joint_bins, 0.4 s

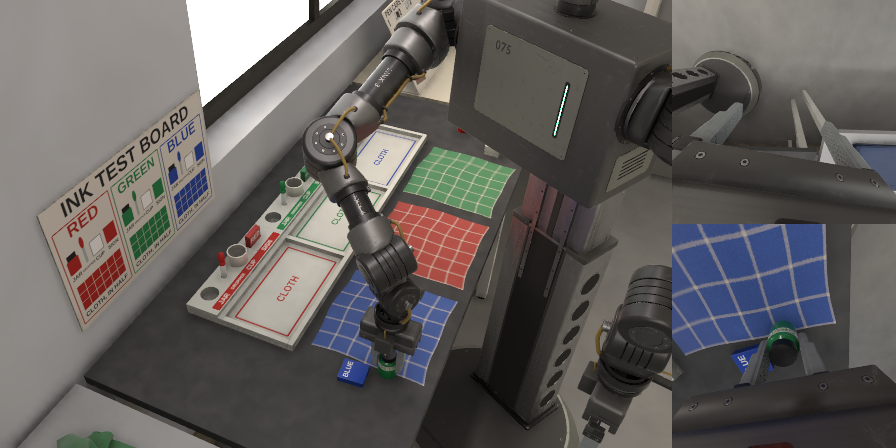R joints 67 -7 -114 75 -64 -17 143, 415 22 37, 1 0 -100, -50 86 0, 38. L joints 101 67 -126 135 -68 -15 -97, 328 401 222, 0 0 -100, 94 33 0, 110. Torso joints 877. Base. Camera 955 609 1075, -44 -62 -65, -82 57 0

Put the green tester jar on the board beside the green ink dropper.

135 131 135 142 118 128 138 74 128 128 128 128 128 128 128 255 128 128 128 128
